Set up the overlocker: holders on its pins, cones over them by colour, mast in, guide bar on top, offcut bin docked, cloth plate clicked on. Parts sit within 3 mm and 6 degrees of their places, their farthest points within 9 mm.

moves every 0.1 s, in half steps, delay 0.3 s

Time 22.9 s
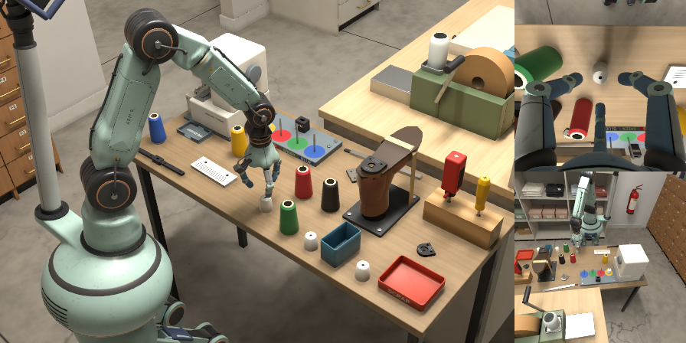C539 R486784584500600500470500595059t500463646i533519646m468519646e433656564

R500542500t500504500m504498500
R500522500t500504501i497498501m504498501
Rt500504501i497499501m503498501
R500500500t500505500i497498500m504497500
Rt500506500i496498500m505497500
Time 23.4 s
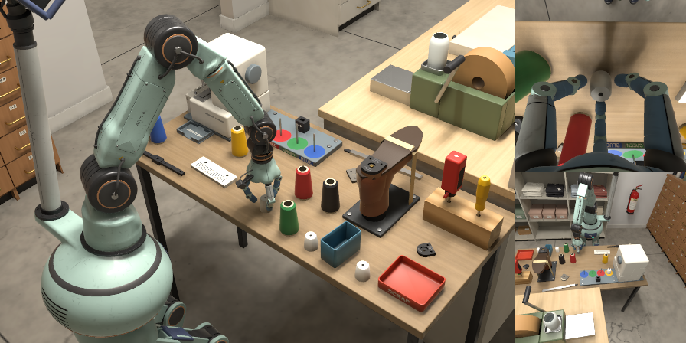C539 R487797584500600500470501595046t500470646i528516646m474515646e442663568

Rt500506500i496497500m505497500
Rt500505500i496498500m505497500
Rt500501500i496498500m501499500
Rt500506497i493496497m508495496
Rt500512494i486492493m515491492
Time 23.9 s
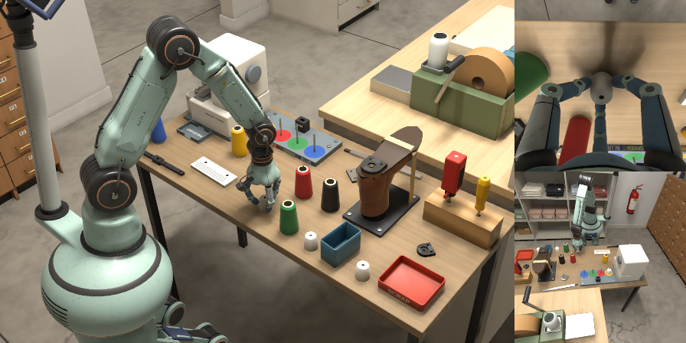C539 R487798584500600500470500595032t500478647i523513647m480512647e443663569

Rt500516492i481489490m521488488
R500498500m520489489
R501482506
R503464519
R508458546t500514494
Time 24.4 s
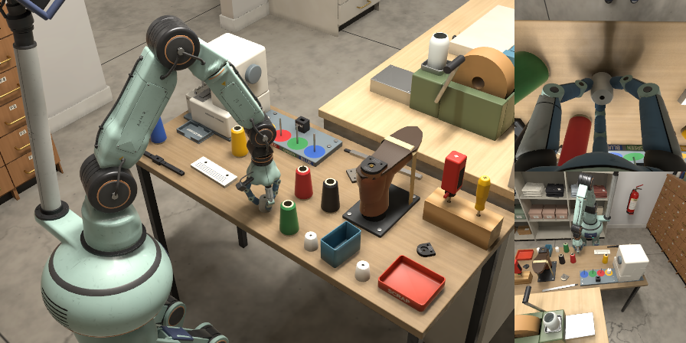C539 R487798584500600500470500595028t500480646i521512646m481511646e443663569

R512458572
R514462589
R514466598
R515470600
R516470602
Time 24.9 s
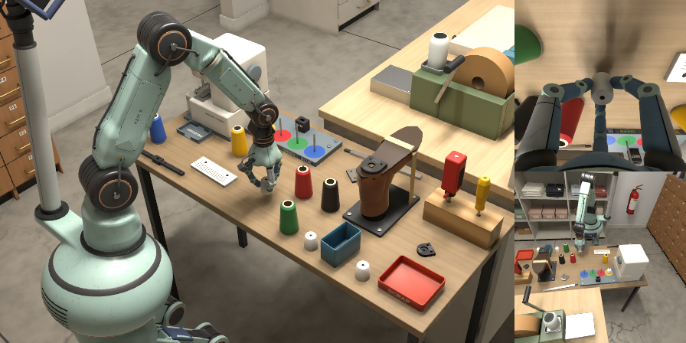C539 R489788596500600499470501595028t500480646i522512646m481511646e438661570

R515470600
R516470597
R517470599
R515468600
R516468602
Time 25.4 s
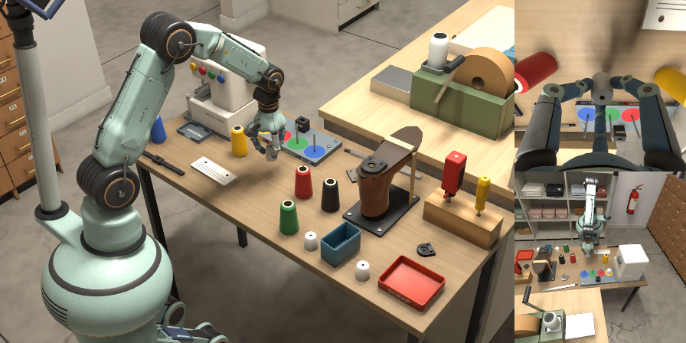C539 R492780623500600499470501595028t500480646i522512646m481511646e439665579

R515472600
R515482600502502499500
R513492592
R512502572
R509510549
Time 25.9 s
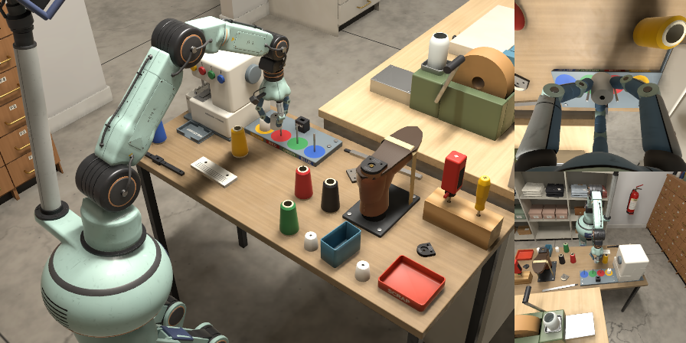C539 R497771653500600499470501596028t500480646i522512646m481511646e443678594

R505508527
hold
hold
hold
hold
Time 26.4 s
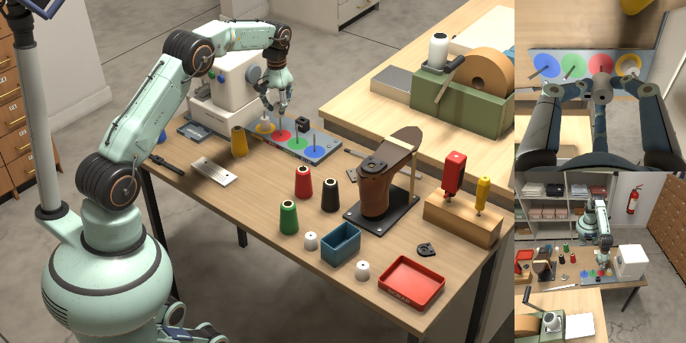C539 R499772665500600499471500596028t500480646i522512646m481511646e445688601

R500500500
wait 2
R502508499
R503518501501500502500
R503526501
R502532499
R500542500
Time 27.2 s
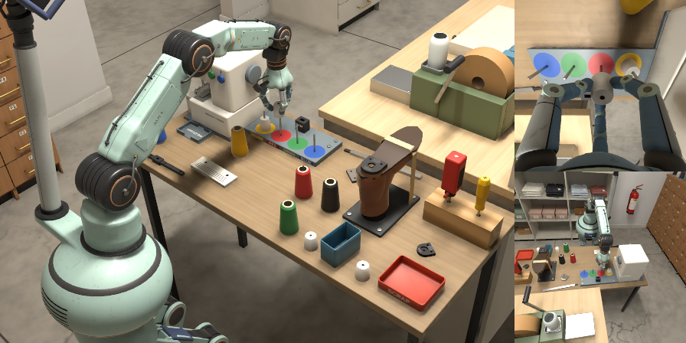C539 R499772664500600500471500596028t500480646i522512646m481511646e446688601

R498552501
R498556501
R499554498
R499544498
R500532500
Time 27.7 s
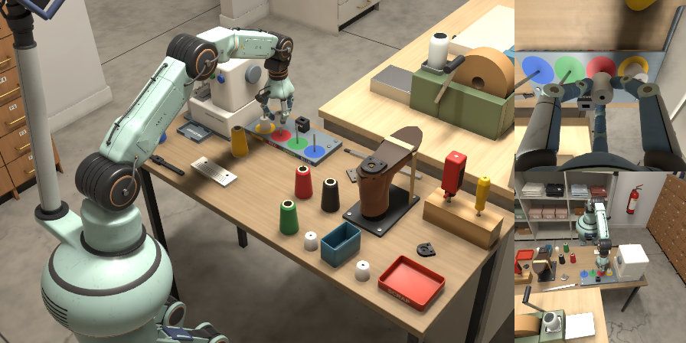C539 R499783665499600500471500596028t500480646i522512646m481511646e447692602

R500516500
Ri481490490
hold
hold
R500502500t500507497i490495496m510494495
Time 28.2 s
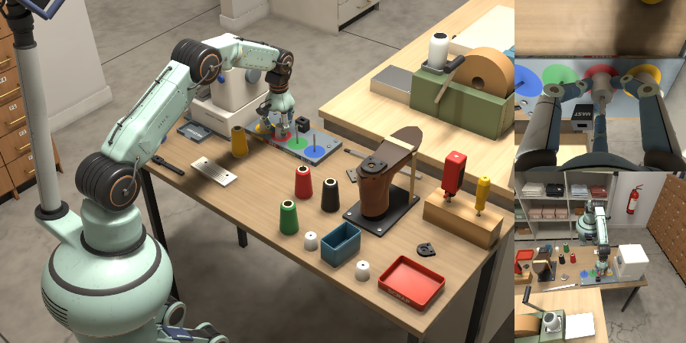C539 R499793665499600500471500596028t500480646i522512646m481511646e449696604

Rt500501500i500500501m501500500
Rt500498500i502501500m498501500
R500498500t500496500i503502500m497502500
R500480500t500488500i509505500m491505500
R501458497t500484500i513507500m486508500
R503434483t500488500i508504500m490506500
R506422463500502500500i503502500
R510434436500504500500
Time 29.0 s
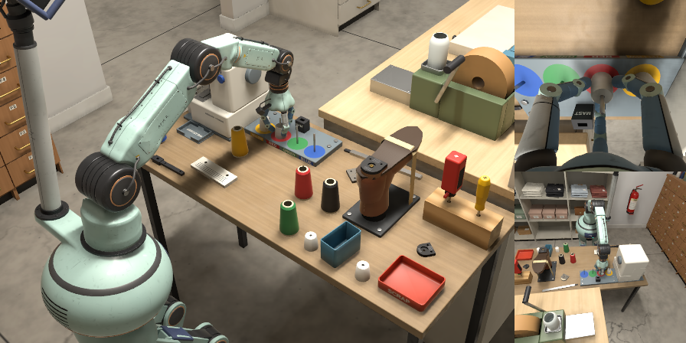C539 R499790665499600500471500596044t500471647i528516647m475515647e448694603

R513454410498506501500
R513472399498506501500
R514484396500506500500
R514490392500506500500
R514492392498506501500
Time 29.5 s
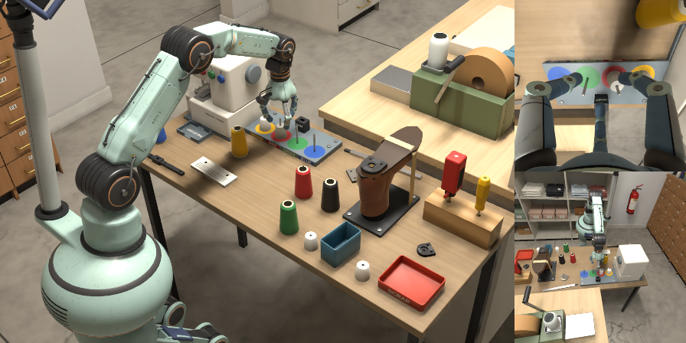C539 R501775651500600500473499596060t500462646i533519647m467519647e446680594

R515492393498506501500
R515492393497508499500
R517492392497508499500
R514494392498506501500
R514496392498506501500
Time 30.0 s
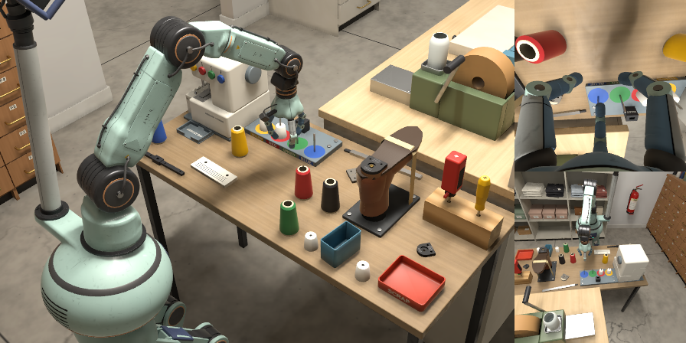C539 R505772622499600501479499598060t500462646i533519647m467519647e443668579

R514498392498506501500
R515498393499506498500
R515498393499506498500
R514496392498508501500
R514498392498508501500
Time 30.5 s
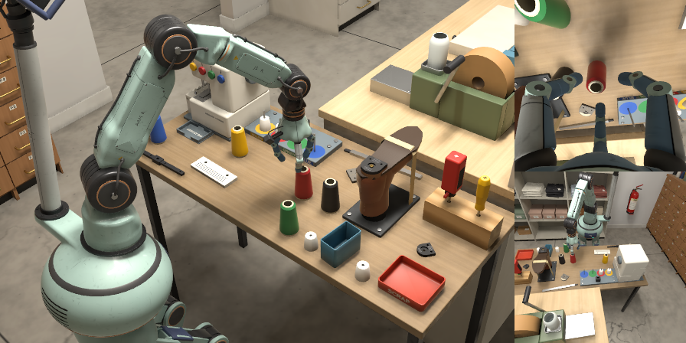C539 R509771592500600500485499599060t500462646i533519647m467519647e442662567

R515504393498506501500
R514510396497506499500
R513530406497506499500
R510548419
R507550447500504500500
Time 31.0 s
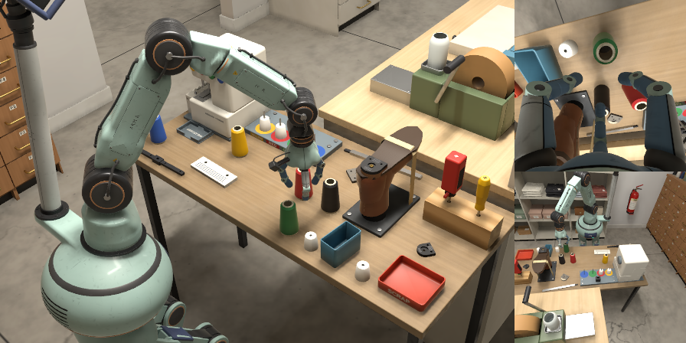C539 R513770563500600501492499600060t500462646i533519647m467519647e443660557

R503542471
R501526488
hold
hold
hold
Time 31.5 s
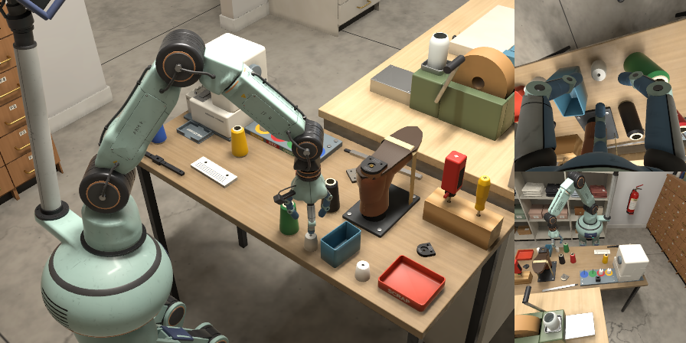C539 R516781544500600501496499600060t500462646i533519647m467519647e450664550

R500500500
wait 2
R502516499t500505500i496497500m505497500
R503534501
R503552501t500505500i496497500
R500560500t500505500i495498500m505497500
